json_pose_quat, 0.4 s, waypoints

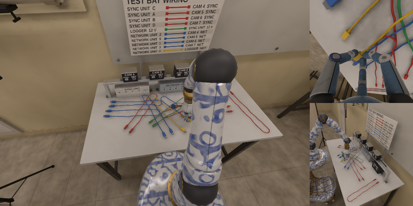R 418 -129 857, -15 -12 -98, 78 -63 -4, 9, tips 0 -17 147, 8 7 144, -5 8 144. Base. Head -8 50. Camera 16 140 1524, 64 -9 -77, -14 -99 0
{"arm": {"position": [0.418, -0.129, 0.857], "rotation": [0.024, 0.897, 0.432, -0.094], "gripper": 0.009, "thumb": [0.000, -0.017, 0.147], "index": [0.008, 0.007, 0.144], "middle": [-0.005, 0.008, 0.144]}, "base": [0.000, 0.000, 0.000], "head": [-0.140, 0.872]}

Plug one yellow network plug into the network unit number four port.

{"arm": {"position": [0.452, -0.138, 0.869], "rotation": [0.016, 0.780, 0.624, -0.034], "gripper": 0.000, "thumb": [0.000, 0.005, 0.135], "index": [-0.011, -0.006, 0.130], "middle": [0.013, -0.007, 0.129]}}
